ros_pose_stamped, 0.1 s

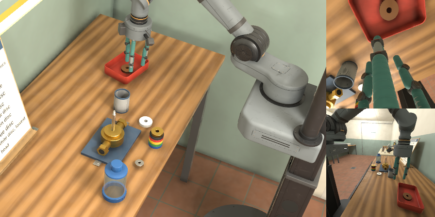R 632 -90 108, 1 0 -100, 14 -99 0, 57. Camera 17 1475 1394, 21 -71 -67, -92 -38 12
pose: {position: {x: 0.6321, y: -0.0901, z: 0.1078}, orientation: {x: -0.997, y: -0.072, z: -0.004, w: 0.000}}
gripper: {position: 0.0575}

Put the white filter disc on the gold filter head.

pose: {position: {x: 0.5973, y: -0.0463, z: 0.1118}, orientation: {x: -0.994, y: -0.106, z: 0.000, w: 0.003}}
